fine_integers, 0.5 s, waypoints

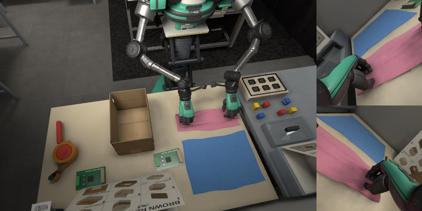R 574 -113 816, 3 0 -100, 100 0 3, 14, tips 15 33 124, 21 62 126, 4 62 125, -12 60 122, -28 62 110. L 570 112 816, 3 1 -100, -100 1 -3, 20, tips 15 -30 124, 21 -65 125, 4 -65 125, -12 -64 122, -28 -66 109. Base. Camera 983 -354 1711, -50 9 -86, 17 99 0
57446,-11283,81618,22017,22063,322,1375,1517,3317,12446,2108,6176,12590,380,6209,12545,-1235,6022,12180,-2808,6219,10955,57048,11169,81587,-21988,22126,-218,1998,1511,-2972,12438,2092,-6485,12509,381,-6455,12523,-1237,-6450,12163,-2750,-6649,10924,0,0,0

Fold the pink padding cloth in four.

57763,-11378,80856,22060,22091,200,3226,1525,1998,12504,2104,6760,12576,385,6771,12645,-1235,6460,12179,-2787,6661,10956,56976,11318,80790,-22015,21971,-287,2093,1437,-2951,12499,2115,-6745,12575,393,-6418,12563,-1215,-6462,12160,-2755,-6654,10922,-2,0,0
